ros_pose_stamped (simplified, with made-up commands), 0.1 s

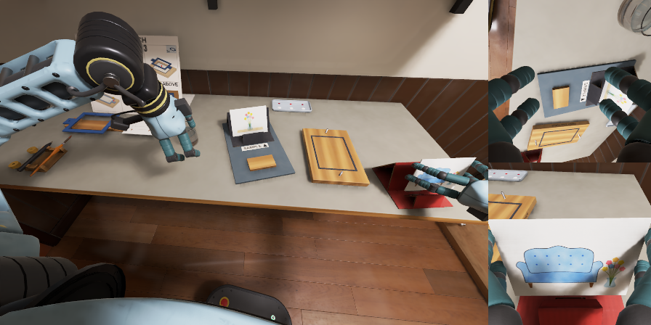R 520 -420 103, 91 26 -33, 28 -96 0, 112, tips 19 -77 125, 19 77 125, -19 77 124, -19 -77 125. L 399 220 181, 34 -4 -94, 85 44 29, 64, tips 19 40 124, 19 -40 123, -19 -40 124, -19 40 123. Base. Head 13 50. Camera 128 17 470, 63 15 -76, 23 -97 0
right_pose: {position: {x: 0.5204, y: -0.4197, z: 0.1033}, orientation: {x: -0.809, y: -0.113, z: -0.571, w: 0.081}}
right_gripper: {position: 0.1117}
right_thumb: {thumb_x: 0.0186, thumb_y: -0.0771, thumb_z: 0.1247}
right_index: {index_x: 0.0186, index_y: 0.0773, index_z: 0.1245}
right_middle: {middle_x: -0.0186, middle_y: 0.0774, middle_z: 0.1245}
right_ring: {ring_x: -0.0186, ring_y: -0.0771, ring_z: 0.1250}
left_pose: {position: {x: 0.3993, y: 0.2202, z: 0.1814}, orientation: {x: 0.523, y: 0.834, z: 0.076, w: 0.158}}
left_gripper: {position: 0.0636}
left_thumb: {thumb_x: 0.0186, thumb_y: 0.0398, thumb_z: 0.1236}
left_index: {index_x: 0.0186, index_y: -0.0399, index_z: 0.1233}
left_middle: {middle_x: -0.0186, middle_y: -0.0399, middle_z: 0.1237}
left_ring: {ring_x: -0.0186, ring_y: 0.0400, ring_z: 0.1233}
base: {forward: 0.0000, left: 0.0000, turn_left: 0.000}
head: {pan: 0.231, tilt: 0.867}

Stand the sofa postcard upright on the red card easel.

right_pose: {position: {x: 0.5320, y: -0.4168, z: 0.0826}, orientation: {x: -0.805, y: -0.112, z: -0.577, w: 0.081}}
right_thumb: {thumb_x: 0.0186, thumb_y: -0.0744, thumb_z: 0.1257}
right_index: {index_x: 0.0186, index_y: 0.0741, index_z: 0.1260}
right_middle: {middle_x: -0.0186, middle_y: 0.0741, middle_z: 0.1259}
right_ring: {ring_x: -0.0186, ring_y: -0.0735, ring_z: 0.1267}
left_pose: {position: {x: 0.3993, y: 0.2201, z: 0.1814}, orientation: {x: 0.523, y: 0.834, z: 0.075, w: 0.158}}
left_gripper: {position: 0.0634}
left_thumb: {thumb_x: 0.0186, thumb_y: 0.0398, thumb_z: 0.1233}
left_index: {index_x: 0.0186, index_y: -0.0397, index_z: 0.1232}
left_middle: {middle_x: -0.0186, middle_y: -0.0395, middle_z: 0.1233}
left_ring: {ring_x: -0.0186, ring_y: 0.0395, ring_z: 0.1233}
